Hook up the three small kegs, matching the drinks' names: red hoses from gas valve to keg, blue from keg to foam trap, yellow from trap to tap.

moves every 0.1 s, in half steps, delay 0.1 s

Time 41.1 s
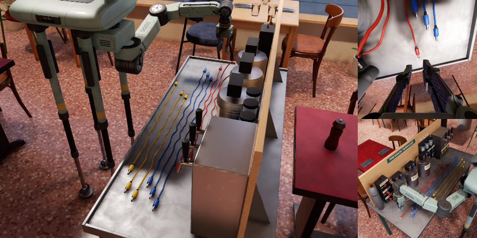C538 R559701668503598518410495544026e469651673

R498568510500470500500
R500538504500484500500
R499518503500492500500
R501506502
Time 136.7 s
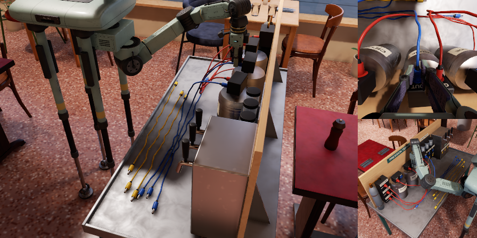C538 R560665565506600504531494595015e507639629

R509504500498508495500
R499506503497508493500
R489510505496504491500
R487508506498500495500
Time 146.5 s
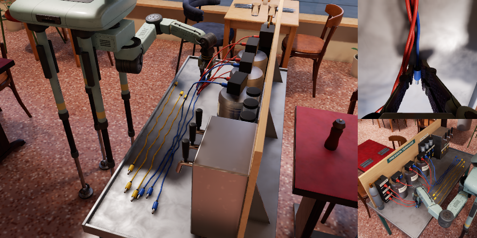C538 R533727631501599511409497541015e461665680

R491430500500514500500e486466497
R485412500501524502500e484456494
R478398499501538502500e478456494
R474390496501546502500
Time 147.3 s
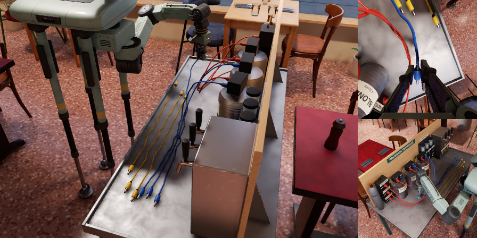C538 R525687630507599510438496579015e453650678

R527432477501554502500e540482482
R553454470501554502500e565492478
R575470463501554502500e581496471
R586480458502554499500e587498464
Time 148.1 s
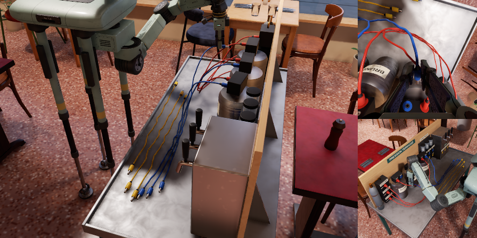C538 R549667616510599504516495599015e479644665

R556498478501516497500
R539500485501508497500
R524500494
R512500497
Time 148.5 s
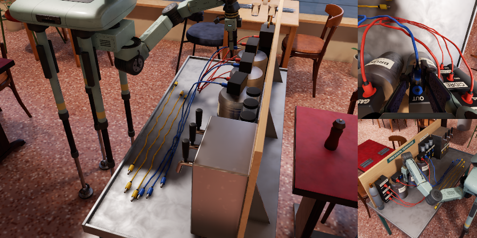C538 R562666610511599502531495595015e489644656

hold
hold
R501500502
hold
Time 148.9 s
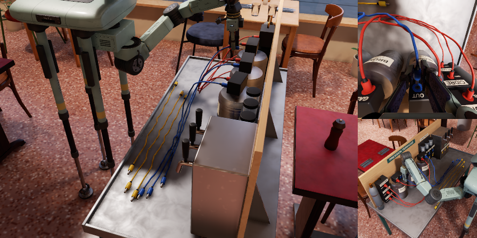C538 R563666610512599502531495595015e490644656

hold
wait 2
R505500498501500502500
R512500497
R519500494501500502500
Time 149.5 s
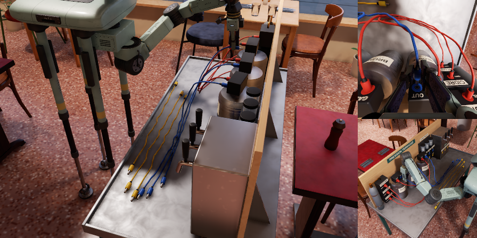C538 R564666610511599502530495595015e490644656

R521500493
R519500494
R514500496
R508500499499502498500
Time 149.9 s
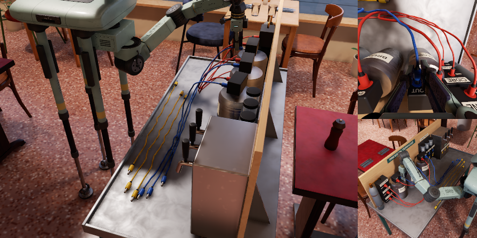C538 R568666609510599502531495595015e494644652

hold
hold
R505500498
R507500497
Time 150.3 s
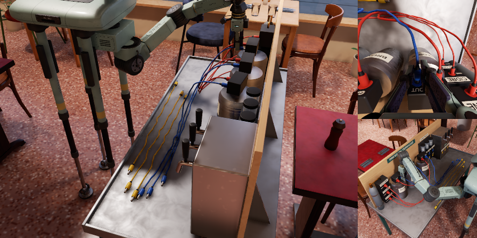C538 R568666609510600502531495595015e494644652

R512502497499504498500
R515500495499508498500
R522498495500508500500
R525494493501504502500
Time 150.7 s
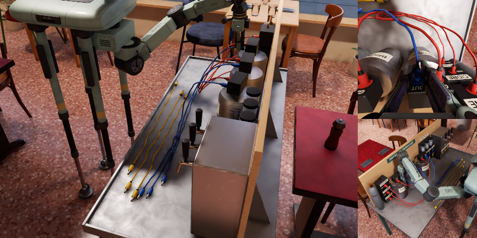C538 R570666609509600502535495594015e495644651

R531494491502496499500e515488474
R531498491500490496500e511490480
R531502491499490494500e509496485
R534502492499492492500
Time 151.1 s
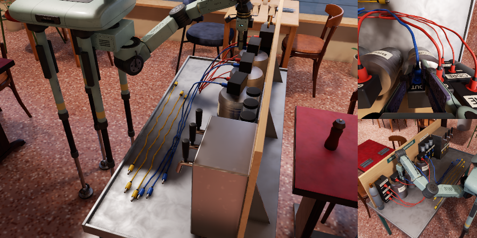C538 R572665608505600504532495595015e498642646

R528502494
R524502496498498490500
R520500496498504490500
R512500497499508492500
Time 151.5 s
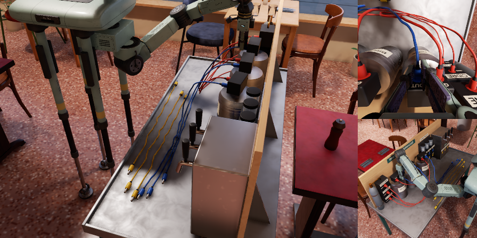C538 R573665608505600504531495595015e499642645

R502504499496508491500
R494506501496504491500
R490506502498498495500
R492502501498494496500
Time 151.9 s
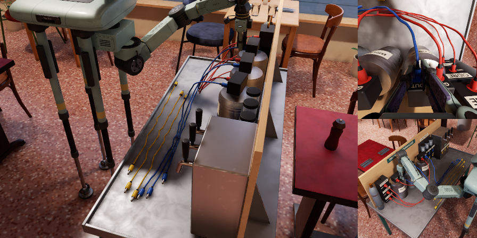C538 R571666608509600503533495594015e497643648

hold
R496498502500498500500
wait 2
R500500500500500500500
hold
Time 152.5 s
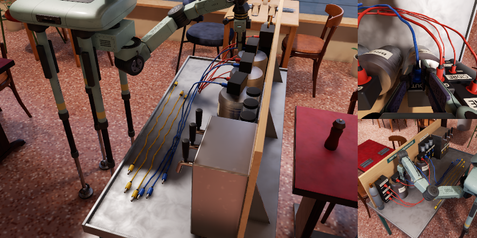C538 R571666608510599502531495595015e496644650

hold
hold
R498500501500500500510
hold
hold
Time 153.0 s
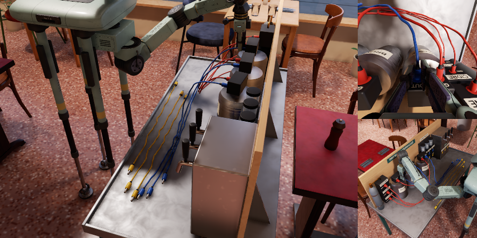C538 R571666608510599502531495595018e496644650

hold
R500498500
R496494502
R492488501
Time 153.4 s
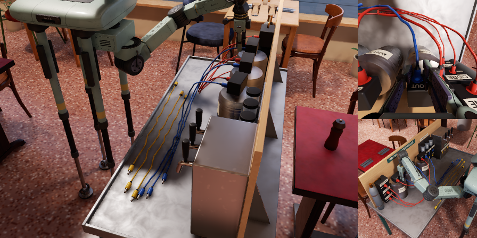C538 R571666608510599502531495595025e495643650

R483478501
R468468497500504500500
R445460489500510500500
R423460479500516500500e466480522
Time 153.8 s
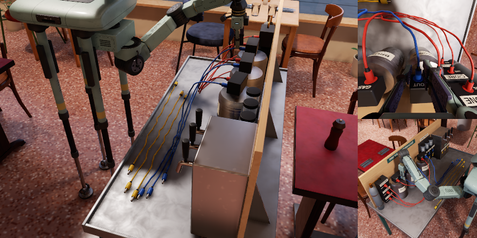C538 R565660608510599502533495594025e492641652

R403464468500522500500e459482527
R392470458500526500500e461490526
R391478451499530498500e470496522
R396490441497534499500e480500515
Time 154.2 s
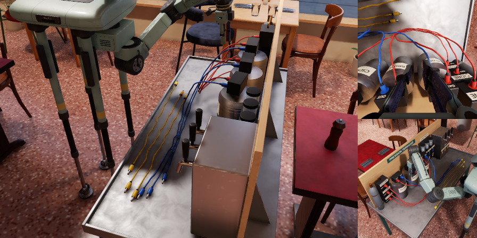C538 R544653600513599500549494587025e484638658

R406508430498536501500
R420526417498538501500
R429540402497542499500e532514484
R434548398496544500500e540514476
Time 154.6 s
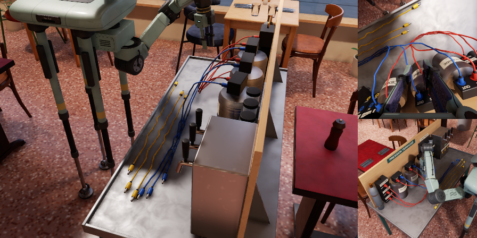C538 R524656584514599496571493570025e486640657

R436552395496546500500e548514466
R438554394496546500500e553514457
R437554392496546500500e556512447
R436556393496546500500e558510438
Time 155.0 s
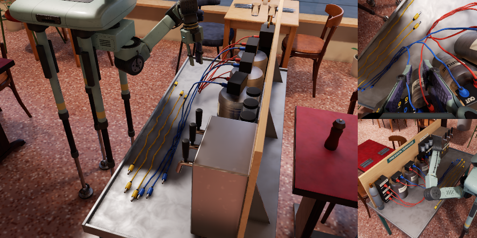C538 R511667561513599489590493543025e497642648

R439554396496544500500e557510431
R447558394494544501500e556512423
R464564398495542502500e553518422
R482572403496538502500
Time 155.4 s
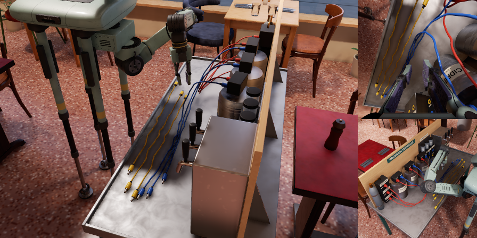C538 R498679538509598483599493512025e509644632

R501580408496532500500
R516588408494530501500
R529590411494528501500e537550434
R531582421496526500500
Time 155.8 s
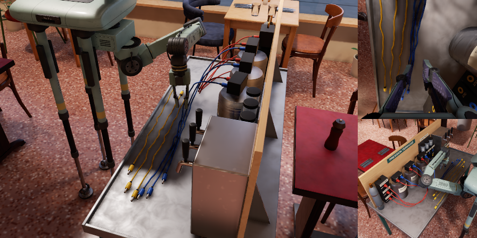C538 R499694521505598480599493490025e516651619

R526570434497522499500
R520552450497514499500
R511530471497508499500
R505514487
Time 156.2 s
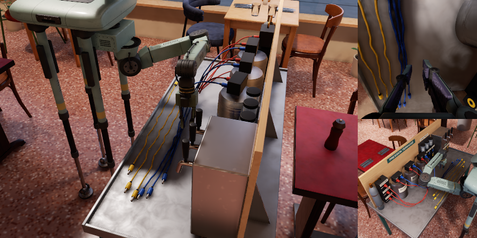C538 R504710506501598479597494475025e521660608

hold
R501502497
hold
hold
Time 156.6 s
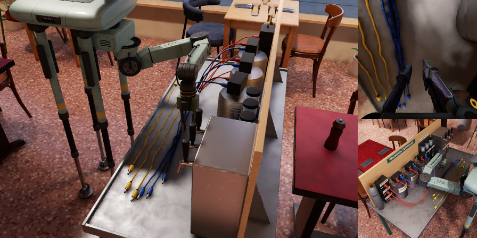C538 R505711505501597478596493474025e522661606

hold
B499497500
B498492500
B496486500
B494482500
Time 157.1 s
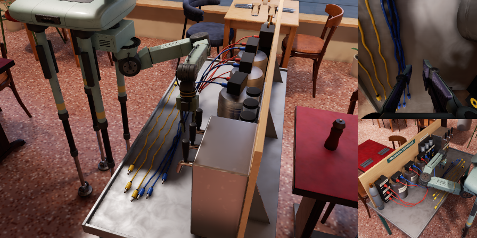C538 R504711503501597478596493474025e520661603

B493478500
B492474500
R500500500 B491470500
B490467500
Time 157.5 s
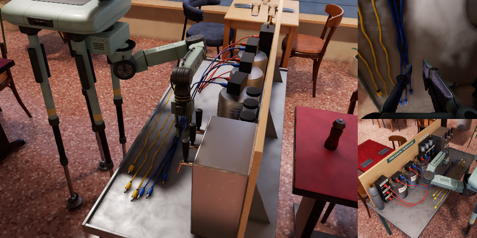C538 R499711495501597478596493474025e515661597

B489464501
B488462501
B487461500
B486459500
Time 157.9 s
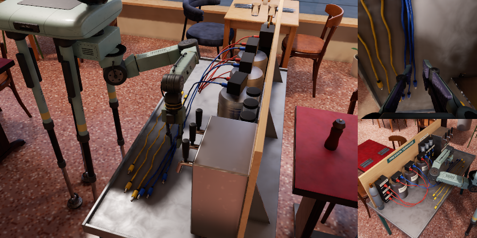C538 R489711482501597478596493474025e506661584

B487459500
B487458501
B487458501
B487459500
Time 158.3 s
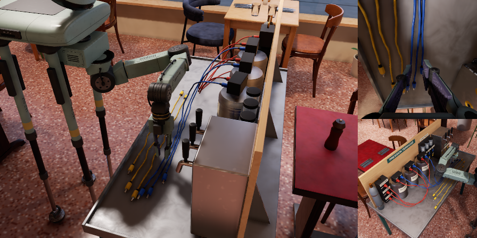C538 R477711464501597478596493474025e492661564

B487460500
B488461500
B489464501
B489466501
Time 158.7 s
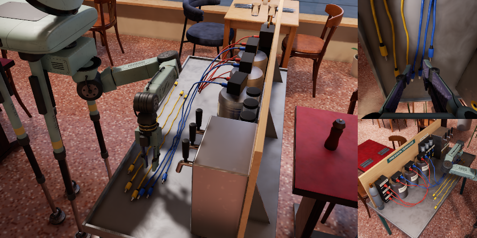C538 R466711449501597478596493474025e482661550

B490470500
B491473500
B493477500
B494481500
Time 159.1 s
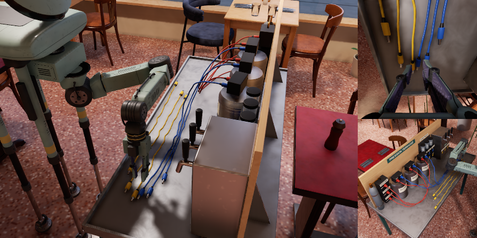C538 R458711438501597478596493474025e474661539

B496486500
B497491500
B498495500
hold
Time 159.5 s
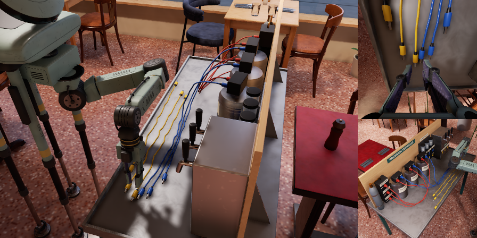C538 R455711433501597478596493474025e471661535

hold
hold
E508500
E528500
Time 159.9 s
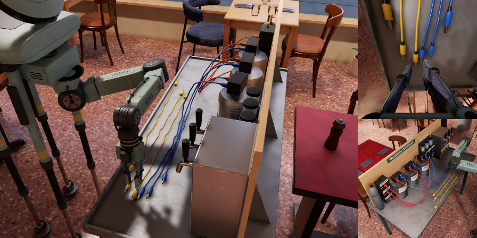C538 R455711433501597478596493474025e471661535

E549500
E557500
E543500
hold
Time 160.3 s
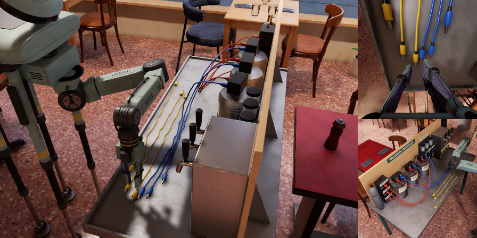C538 R455711433501597478596493474025e471661535

hold
hold
hold
hold
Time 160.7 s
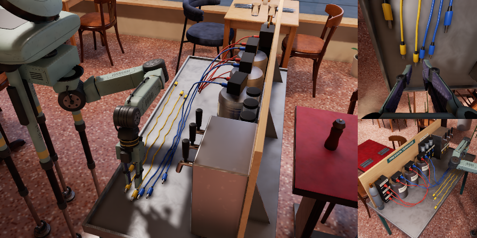C538 R455711433501597478596493474025e471661535

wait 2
R500500498500502500500
R499500496500504500500
R499500494500504500500
R499500496500504500500
R500500498
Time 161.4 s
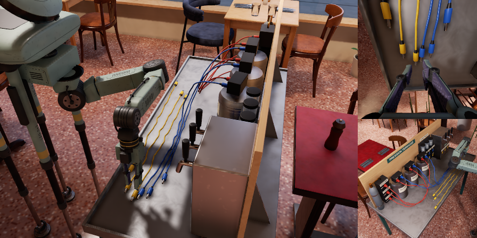C538 R455711432500597478596493471025e472662534

hold
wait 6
R494508487
R489520471
R485534458
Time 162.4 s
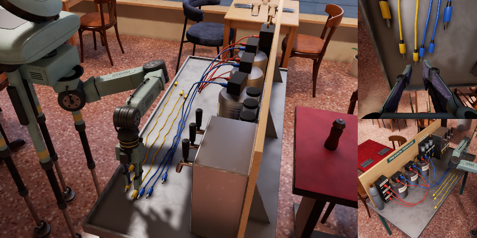C538 R454712431500597478595493471025e472662533

R483542456498500498500
R489546469e504514473
R496548490e503516491
R503538504e503518504
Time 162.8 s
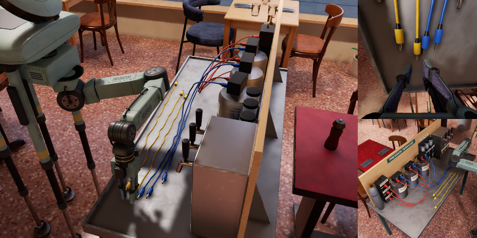C538 R451722423501597477595492471025e473666524

R508522511e502514514
R511508520e500506522
R509502529e497498531
R509500531e497502533
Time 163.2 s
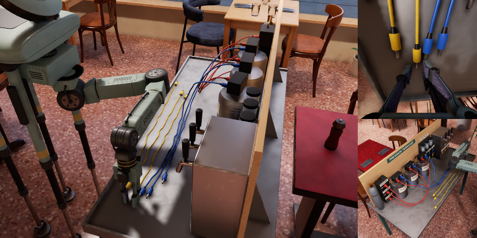C538 R453727426501597477595492471025e473668529

R509500531e497504531
R509500531e495498531
R509500529e495498533
R508500523e496500525
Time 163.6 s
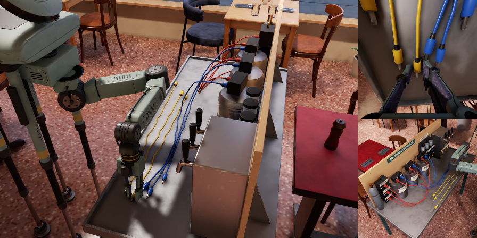C538 R455727433501597476595492471025e472668537

R505500517e497500517
R504500510e499504506
Re500500502
hold
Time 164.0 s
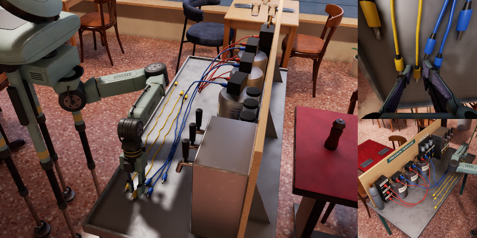C538 R456726436501597476595492471025e472668539

hold
hold
R500502500502500502500
R500506500502498502475
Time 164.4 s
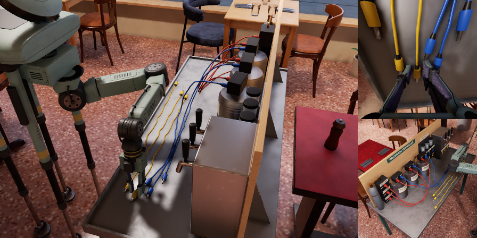C538 R456726436501597477595492471025e472668539

hold
hold
hold
hold
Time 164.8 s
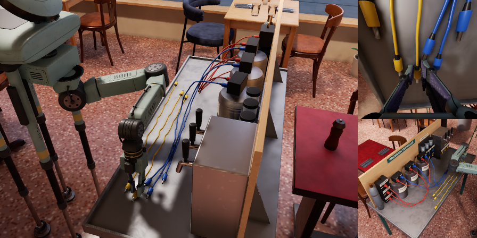C538 R456727436501597477596493472016e472668539

hold
hold
hold
hold
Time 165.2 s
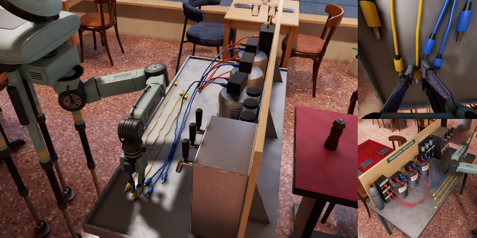C538 R456727436501597477596492472016e472668539

hold
R498498500
R498492502
R503476504500498500500
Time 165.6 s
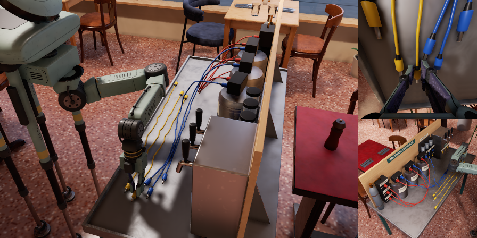C538 R456726436501597478596493472015e472668539

R510464509500494500500
R528460524500484500500
R547460541500472500500
R566468558500460498500e479474558
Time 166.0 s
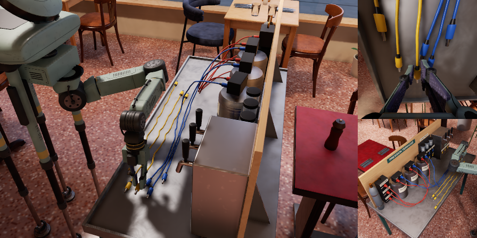C538 R460719440503597477598493480015e471665542

R583478571501450496500e475474567
R588484579501446496500e472480565
R593486582501442496500e471482559
R595486584501442496500e470480554
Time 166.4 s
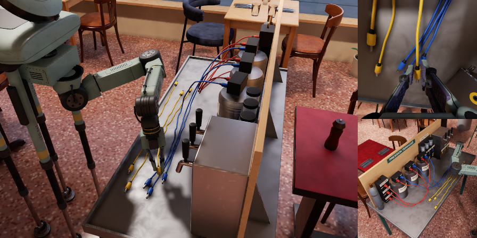C538 R478714456513597481598491519015e466661556

R593488582501444496500e473480543
R593488584503442495500
R591486582504442497500
R595486584504442497500e485482517
